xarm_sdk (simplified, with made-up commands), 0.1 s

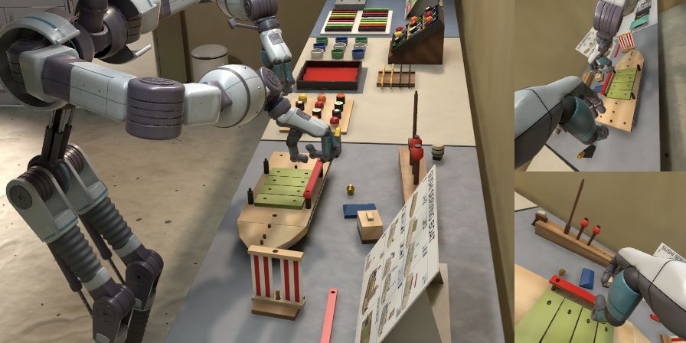R 688 38 149, 6 1 -100, 100 7 6, 17, tips 24 32 133, 26 84 136, 9 54 93. L 506 290 255, 1 -1 -100, -74 67 -1, 29, tips 21 -34 154, 33 -83 155, 9 -83 154. Base. Camera 1179 -1624 1000, -33 83 -45, 94 34 -6
right.set_servo_cartesian([688.4, 37.7, 149.4, 176.5, -0.6, 93.9])
right.set_gripper_position(118)
right.move_thumb(23.7, 32.1, 133.4)
right.move_index(25.5, 83.9, 135.6)
right.move_middle(8.6, 54.2, 92.9)
left.set_servo_cartesian([506.1, 290.1, 254.9, -179.4, 0.2, -132.4])
left.set_gripper_position(207)
left.move_thumb(20.7, -33.6, 153.5)
left.move_index(33.4, -82.9, 154.8)
left.move_middle(8.9, -83.0, 154.5)
base.move(0.0, 0.0, 0.0)

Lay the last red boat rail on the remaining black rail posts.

right.set_servo_cartesian([698.6, 10.1, 192.3, 176.6, -0.6, 94.3])
right.move_thumb(23.8, 31.8, 133.4)
right.move_index(25.5, 83.8, 135.6)
right.move_middle(8.6, 54.2, 93.0)
left.set_servo_cartesian([505.9, 289.7, 255.1, -179.4, 0.2, -132.4])
left.set_gripper_position(211)
left.move_thumb(20.8, -33.5, 153.6)
left.move_index(33.3, -82.9, 154.8)
left.move_middle(8.9, -83.5, 155.1)
